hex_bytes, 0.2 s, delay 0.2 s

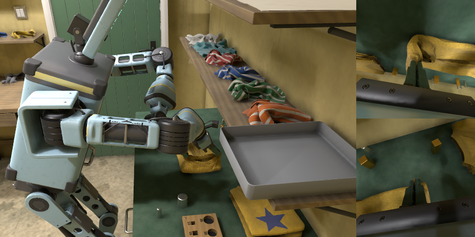R 170 709 1023, 64 76 9, 12 1 -99, 3. L 32 709 1009, 58 81 6, -11 0 99, 3. Base. Camera 1600, 0 47 88, 100 0 0

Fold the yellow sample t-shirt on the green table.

800800800800800800FC9800800800800800800FFE8009A4800
